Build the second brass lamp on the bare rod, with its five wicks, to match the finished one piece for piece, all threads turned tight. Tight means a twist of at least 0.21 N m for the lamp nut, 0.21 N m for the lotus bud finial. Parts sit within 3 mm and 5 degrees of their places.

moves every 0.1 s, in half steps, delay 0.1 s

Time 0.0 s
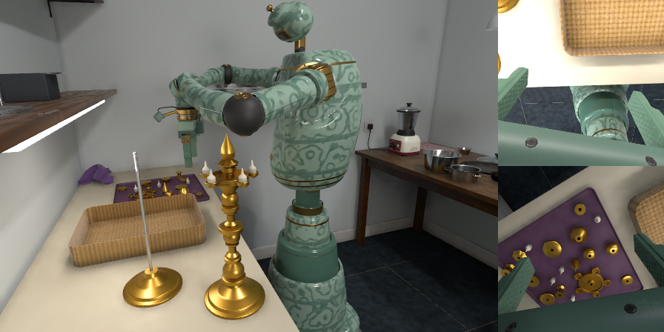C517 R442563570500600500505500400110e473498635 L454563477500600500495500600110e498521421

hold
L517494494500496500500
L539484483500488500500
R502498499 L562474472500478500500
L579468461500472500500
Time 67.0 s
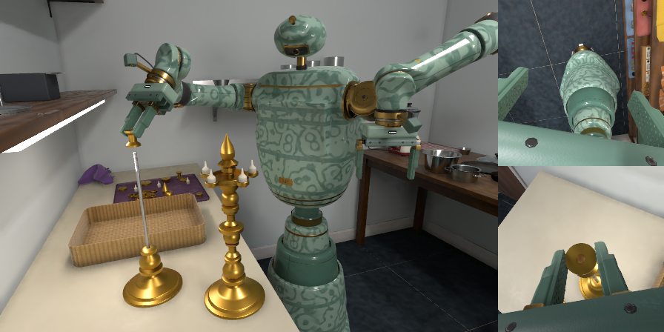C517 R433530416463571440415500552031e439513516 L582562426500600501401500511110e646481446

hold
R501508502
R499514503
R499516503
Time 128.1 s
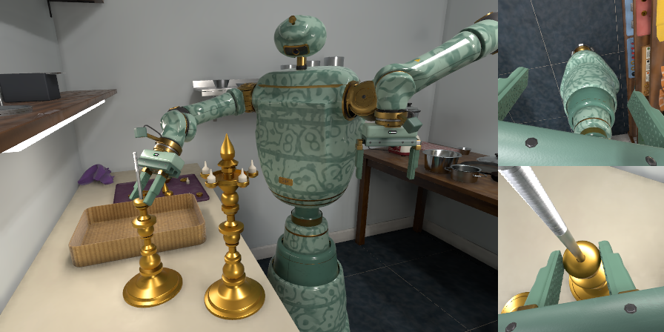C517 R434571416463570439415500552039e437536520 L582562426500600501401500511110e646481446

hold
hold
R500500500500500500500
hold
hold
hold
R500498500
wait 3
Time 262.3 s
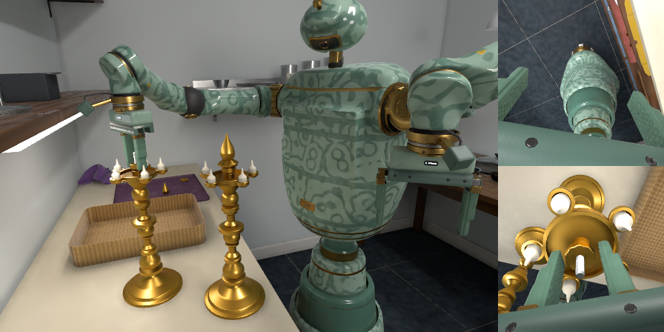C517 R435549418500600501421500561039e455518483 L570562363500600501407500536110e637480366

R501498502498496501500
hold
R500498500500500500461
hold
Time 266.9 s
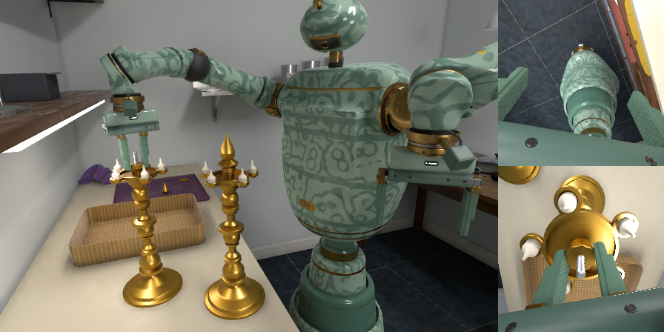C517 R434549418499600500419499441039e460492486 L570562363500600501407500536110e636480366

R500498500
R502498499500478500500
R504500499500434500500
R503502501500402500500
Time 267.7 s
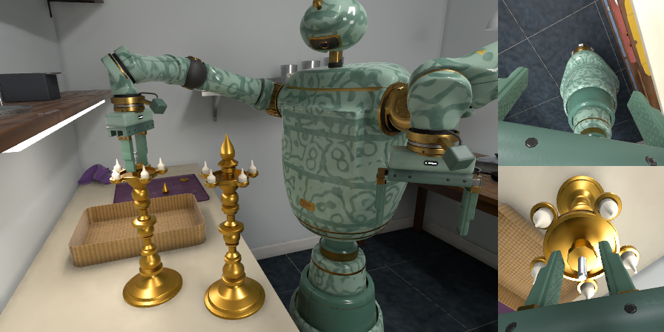C517 R435550418500600500498500400039e457500487 L570562363500600501407500536110e637480366

R501498502500390500500
R501500502500390500500
R500500500500390500500
R502500499500390500500
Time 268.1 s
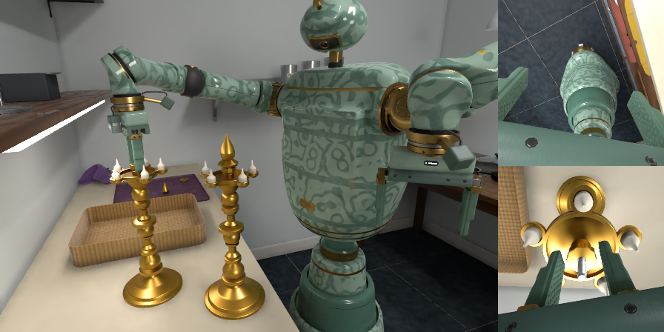C517 R435549418500600500578500438039e455505487 L570562363500600501407500536110e637480366

R502500499500390500500
R500500500500390500500
R500500500500390500500
R501500502499390503500
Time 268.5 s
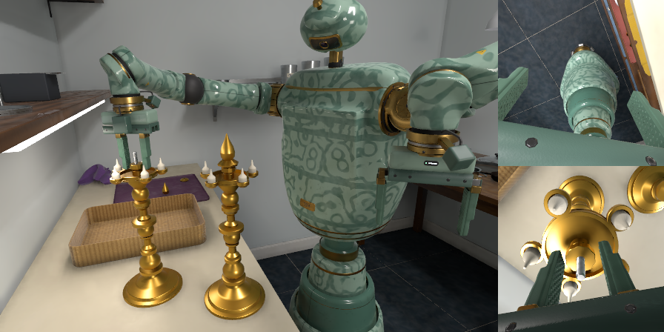C517 R435550418501600500600499504039e455511485 L570562363500600501407500536110e637480366

R501498502499392503500
R501498502500392500500
R500500500500390500500
R500500500500390500500
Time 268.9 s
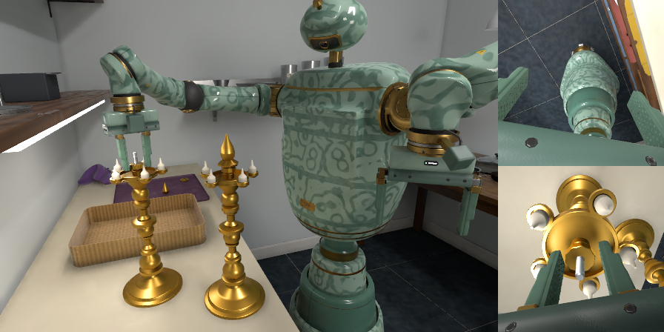C517 R435549418501600500566500575039e455516484 L570562363500600501407500536110e637480366

R502500499501390502500
R503500501501390502500e501504497
R501498502500390500500e500494504
R499498503500390500500e499496503
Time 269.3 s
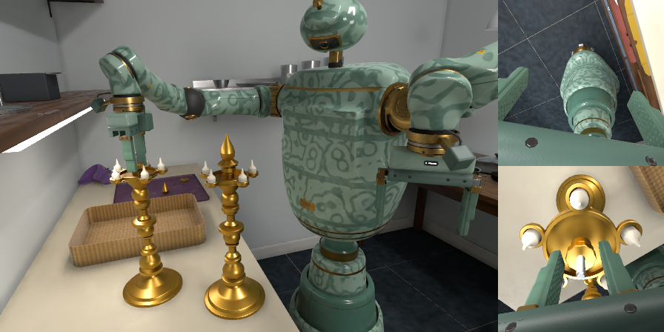C517 R435549418500600500481500598039e455518483 L570562363500600500407500536110e636480366

R500500500500390500500e501502502
R500498500498404501500e499500503
R500498500498430501500
R501500502500458500500
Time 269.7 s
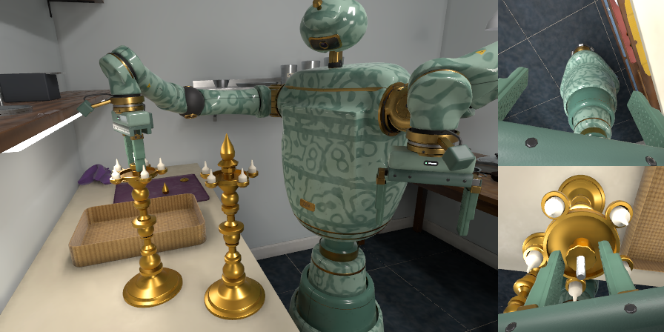C517 R435549418500600500426500568039e455519483 L570562363500600501407500536110e636480366

R501500502500482500500
R500500500500496500500
hold
R502498499500500500461
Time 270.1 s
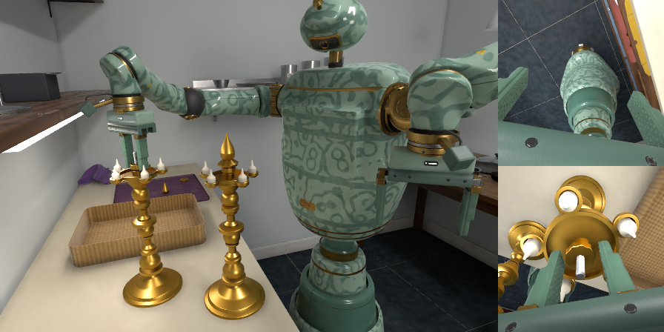C517 R435550418500600500418500558039e455519483 L570562363500600501407500536110e636480366

hold
R501500502
hold
R501500502500522500500
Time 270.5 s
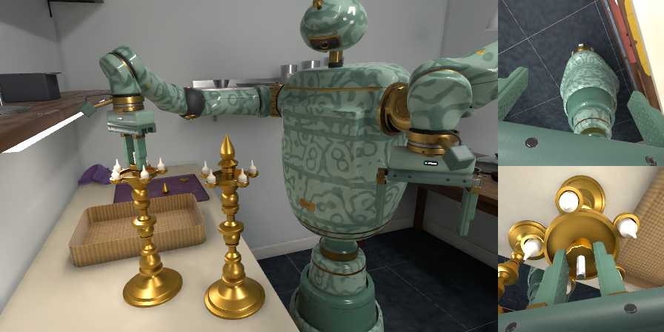C517 R435550418500600500418500558028e455519483 L570562363500600501407500536110e636480366

R501500502500566500500
R501500502500600500500
R501500502500612500500
R501500502500614500500
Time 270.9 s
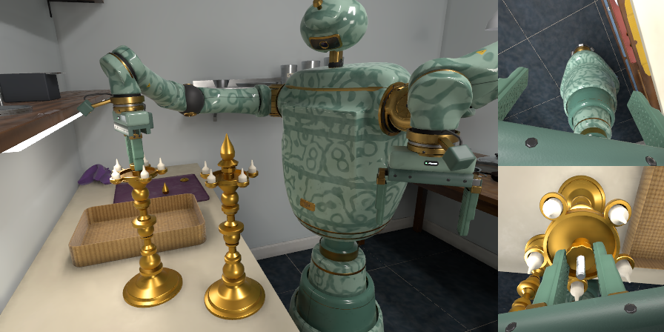C517 R435550418500600500457500590028e455515485 L570562363500600501407500536110e636480366

R501500502500614500500
R501500502500614500500
R501500502500614500500
R503500501499614498500
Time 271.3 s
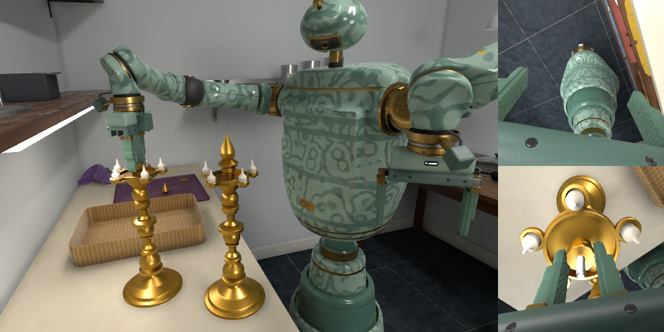C517 R435550418500600500538500592028e455509486 L570562363500600501407500536110e636480366

R503500501499614498500
R503500501500614500500
R503500501502614499500
R503500501502614499500
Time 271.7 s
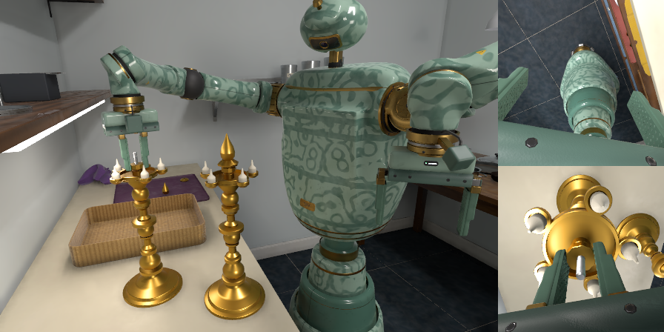C517 R435550418500600500594500533028e456503487 L570562363500600501407500536110e636480366

R503502501500614500500
R503502501500614500500e511466502
R503502503501612497500
R503502503501612497500
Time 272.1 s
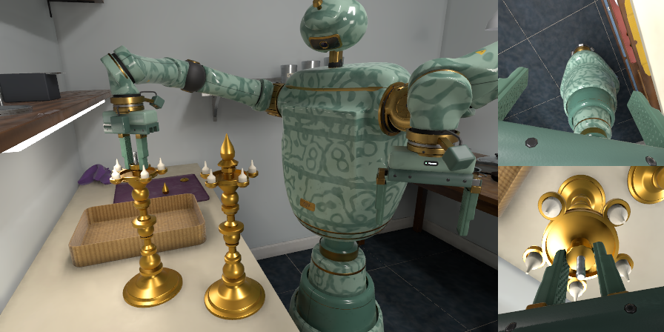C517 R434549418499600500587500451028e458497487 L570562363500600501407500536110e636480366

R503502501500614500500e505488496
R503502501500614500500e500500500
R503502501500614500500e498504501
R503502501500612500500e499500498
